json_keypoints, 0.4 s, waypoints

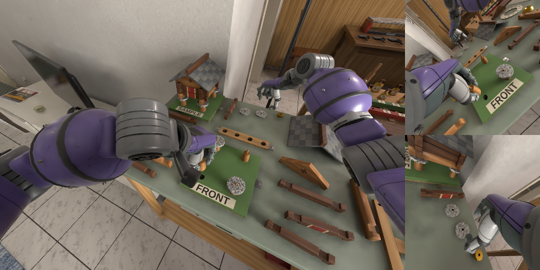R 705 -263 59, 0 0 -100, 93 36 0, 36, tips 15 12 112, 15 83 113, 6 43 74, -10 40 66. L 396 1 99, 0 0 -100, -78 63 0, 15, tips 15 -30 124, 24 -60 126, 6 -61 125, -10 -44 55. Base. Head 0 48. Camera 184 0 441, 67 0 -74, 0 -100 0
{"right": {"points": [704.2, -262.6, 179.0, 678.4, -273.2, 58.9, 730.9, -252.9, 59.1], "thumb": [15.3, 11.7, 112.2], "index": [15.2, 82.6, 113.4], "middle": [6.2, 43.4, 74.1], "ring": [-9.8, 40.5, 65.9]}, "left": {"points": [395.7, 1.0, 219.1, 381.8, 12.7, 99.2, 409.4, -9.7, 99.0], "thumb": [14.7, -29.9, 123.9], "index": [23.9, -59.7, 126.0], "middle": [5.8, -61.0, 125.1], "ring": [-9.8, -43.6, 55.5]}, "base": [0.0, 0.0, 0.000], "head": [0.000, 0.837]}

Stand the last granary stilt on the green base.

{"right": {"points": [704.3, -262.7, 179.0, 678.2, -273.4, 58.9, 731.3, -252.9, 59.0], "thumb": [15.3, 12.0, 111.3], "index": [15.4, 82.5, 114.3], "middle": [6.2, 43.4, 74.2], "ring": [-9.8, 40.5, 66.0]}, "left": {"points": [396.4, 1.3, 182.0, 387.2, 8.2, 62.1, 403.2, -4.7, 61.9], "thumb": [16.1, -45.7, 118.9], "index": [22.0, -50.4, 122.8], "middle": [5.8, -54.0, 122.2], "ring": [-9.8, -42.9, 55.6]}, "base": [-0.1, 0.2, 0.000]}
